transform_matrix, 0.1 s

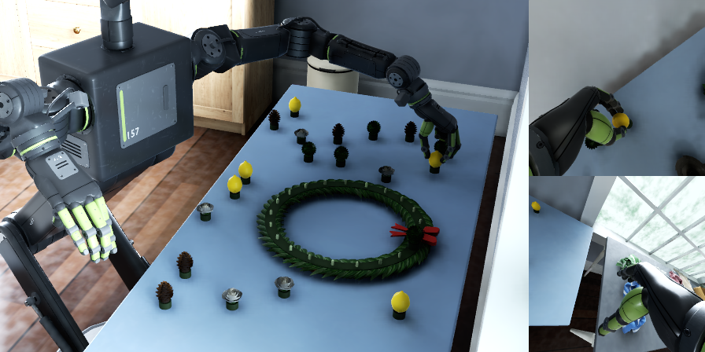R 381 -410 1076, 0 0 -100, 100 0 0, 96, tips 15 -12 123, 21 106 124, 4 106 125, -13 107 122, -28 104 102. L 482 583 839, 1 -1 -100, -94 -34 0, 23, tips 15 -27 124, 24 -65 125, 7 -67 125, -10 -40 61, -21 -40 55. Base. Camera 1235 -1046 1775, -54 68 -50, 78 63 2
right matrix: 0.000 1.000 -0.003 0.381 1.000 0.000 -0.001 -0.410 -0.001 -0.003 -1.000 1.076; gripper: 0.096; thumb: 0.015 -0.012 0.123; index: 0.021 0.106 0.124; middle: 0.004 0.106 0.125; ring: -0.013 0.107 0.122; little: -0.028 0.104 0.102
left matrix: 0.337 -0.942 0.007 0.482 -0.942 -0.337 -0.014 0.583 0.015 -0.002 -1.000 0.839; gripper: 0.023; thumb: 0.015 -0.027 0.124; index: 0.024 -0.065 0.125; middle: 0.007 -0.067 0.125; ring: -0.010 -0.040 0.061; little: -0.021 -0.040 0.055
base: 0.000 0.000 0.000

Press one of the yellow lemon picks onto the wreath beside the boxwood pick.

right matrix: 0.000 1.000 -0.002 0.381 1.000 0.000 0.000 -0.410 0.000 -0.002 -1.000 1.076
left matrix: 0.337 -0.941 0.007 0.483 -0.941 -0.337 -0.013 0.583 0.015 -0.002 -1.000 0.855; gripper: 0.009; thumb: 0.018 -0.056 0.114; index: 0.022 -0.051 0.120; middle: 0.006 -0.052 0.119; ring: -0.010 -0.041 0.058; little: -0.021 -0.040 0.053
